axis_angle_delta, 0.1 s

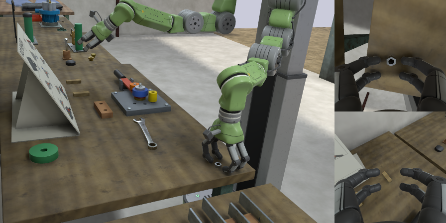R 706 -283 1060, 58 -46 -67, -62 -79 0, 39, tips 19 -27 130, 18 28 130, -18 27 130, -18 -28 130. L 483 507 889, 0 0 -100, 24 -97 0, 39, tips 19 28 131, 18 -27 130, -18 -27 130, -18 28 130. Base. Camera 1017 1225 1424, -40 -83 -39, -91 41 7

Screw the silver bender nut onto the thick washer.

right position: 0.0 0.0 0.0; index: 0.0 0.0 0.0; middle: 0.0 0.1 0.0; ring: 0.0 0.0 0.0
left position: -0.1 -0.1 -0.2; rotation: -0.67 0.74 -0.05 0.1; gripper: 3.4; thumb: 0.0 -0.4 -0.1; index: 0.0 0.3 0.0; middle: 0.0 0.3 0.0; ring: 0.0 -0.4 0.0
base: 0.0 0.0 0.0
